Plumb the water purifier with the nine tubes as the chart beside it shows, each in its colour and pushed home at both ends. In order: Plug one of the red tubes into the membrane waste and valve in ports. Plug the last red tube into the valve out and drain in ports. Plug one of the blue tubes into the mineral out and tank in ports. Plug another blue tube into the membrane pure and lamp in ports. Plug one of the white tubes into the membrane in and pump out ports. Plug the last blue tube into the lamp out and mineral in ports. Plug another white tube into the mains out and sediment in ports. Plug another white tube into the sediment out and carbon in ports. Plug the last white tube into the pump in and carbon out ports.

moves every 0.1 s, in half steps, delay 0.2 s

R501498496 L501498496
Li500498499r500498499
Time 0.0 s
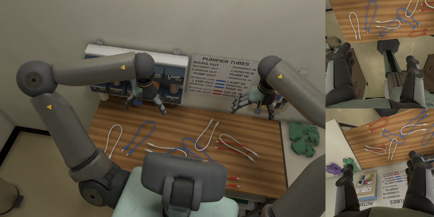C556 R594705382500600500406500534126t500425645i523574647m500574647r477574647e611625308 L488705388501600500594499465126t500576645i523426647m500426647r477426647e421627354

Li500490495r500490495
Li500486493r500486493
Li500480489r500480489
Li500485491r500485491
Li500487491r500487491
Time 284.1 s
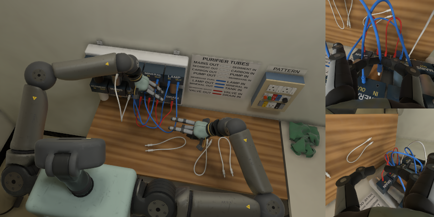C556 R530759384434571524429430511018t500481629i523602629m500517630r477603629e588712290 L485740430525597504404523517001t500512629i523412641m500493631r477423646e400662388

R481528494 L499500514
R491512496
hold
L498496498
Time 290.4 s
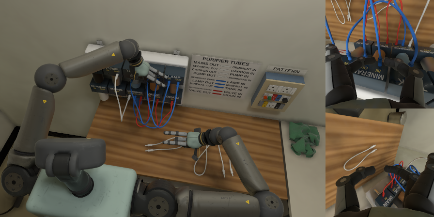C556 R525776381432572517427433493018t500481629i523602629m500517630r477603629e588712293 L484730443526597505405524522017t500518629i523403634m500483630r477398629e408661385

R500526500512466490500 L477452481
R500524502512466490500 L472458478
R500524502512466492500 L462472476500500498500
R500524502512466492500 L454484478
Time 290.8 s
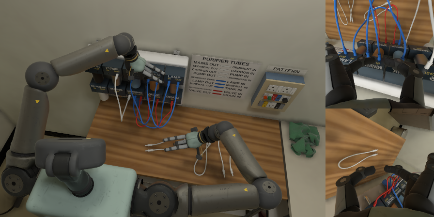C556 R525782381434575506428439468018t500481629i523602629m500517630r477603629e588708302 L480720439526597505405524522017t500518629i523399631m500483630r477398629e405655381

R500526502512466490500 L448494477498498498500
R500526502512468490500 L448504477498498498500
R500526500512468490500 L450508477501498496500
R500524500512466490500 L452510478
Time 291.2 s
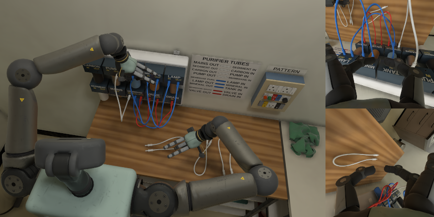C556 R526788382438579497436447444018t500481629i523602629m500517630r477603629e587706312 L471718434527596505406525521017t500518629i523397629m500483630r477398629e392652380

R500524500512466492500e489502543 L450510477498500498500e446500497
R500526502512466492500 L449510479498498498500
R500526502512466490500 L449512479500498498500
R500524500512466490500 L449512479501498496500
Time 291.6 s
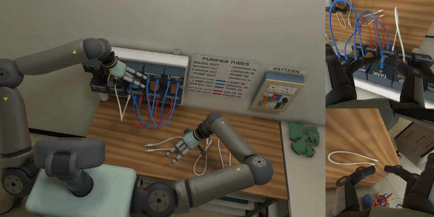C556 R527794382445583489450457425018t500481629i523602629m500517630r477603629e585705321 L460720430529596505406528521017t500518629i523397629m500483630r477398629e377652380

R500526500512468490500 L449510479
R498524502514468491500 L450510477498500498500
R500524502514466493500e488510530 L452510478498500498500
R500526500512466492500 L451510480500498498500
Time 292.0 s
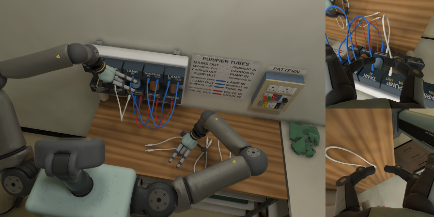C556 R527801383455588484469468411018t500481629i523602629m500517630r477603629e583704329 L450723426531595506406530519017t500518629i523397629m500483630r477398629e364654379

R498526500512466490500 L449512479500498498500
R496524501512466490500 L449512479499498496500e448514483
R495526503512466490500 L447512479
R491526506512468490500 L449510479500500498500
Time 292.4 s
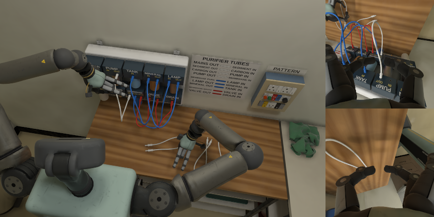C556 R528807383465592482492478403018t500481629i523602629m500517630r477603629e580706335 L439726421533594506407532518017t500518629i523397629m500483630r477398629e351657376

R486526509512468492500 L451512480500498498500
R471526522512470492500 L451512480500498498500
R447524538509476494500 L450512477498498498500
R426518550505484495500 L449510479499498496500
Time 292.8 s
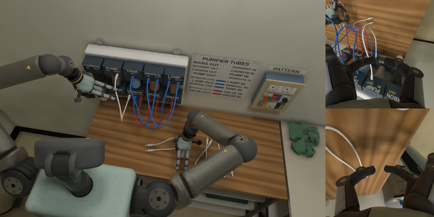C556 R526813386475595483516486402018t500481629i523602629m500517630r477603629e577706341 L429729417535593507407534517017t500518629i523397629m500483630r477398629e340661372

R416512558e434508582 L449510479
R412508561502500500500e429508575 L449512479500500498500
R414508562 L452512478500498498500
R426506552 L459508479500498498500
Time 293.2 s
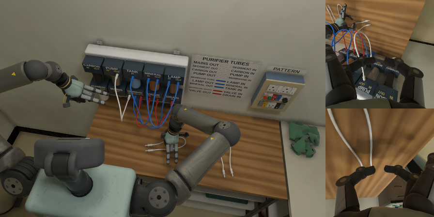C556 R509817398480596483525489404018t500481629i523602629m500517630r477603629e565708357 L418732413538592507408536516017t500518629i523397629m500483630r477398629e329667366

R445504538 L470506486
R467502522 L484504490
R486500509
hold
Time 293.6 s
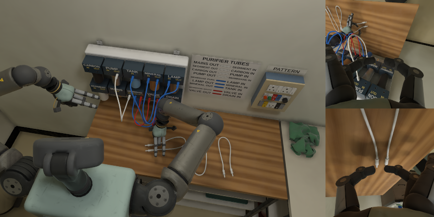C556 R495819408479596484524489404018t500481629i523602629m500517630r477603629e552710369 L410734409539592508409537516017t500518629i523397629m500483630r477398629e320673361

L500498498
R500498500
hold
hold
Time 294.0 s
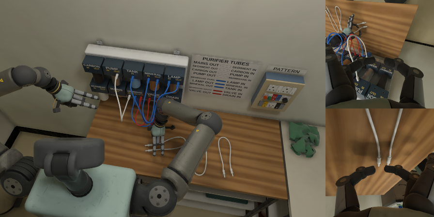C556 R494819409479597485524490404018t500481629i523602629m500517630r477603629e550711370 L409734409538592507408537515017t500518629i523397629m500483630r477398629e320673360

hold
hold
L502500498
L504500499
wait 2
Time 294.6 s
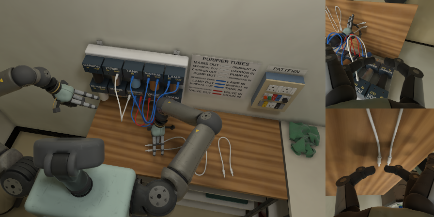C556 R494819409479597485524490404018t500481629i523602629m500517630r477603629e550711370 L409734409539592507408537515017t500518629i523397629m500483630r477398629e320673360

hold
R494522491498498500500
R489542483
R491532484496498499500
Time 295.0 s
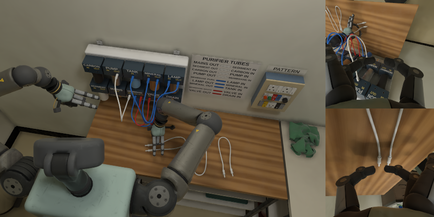C556 R494819409479597485525490404018t500481629i523602629m500517630r477603629e550711370 L410734409539592507408537515017t500518629i523397629m500483630r477398629e320673361

R495512493
hold
hold
hold
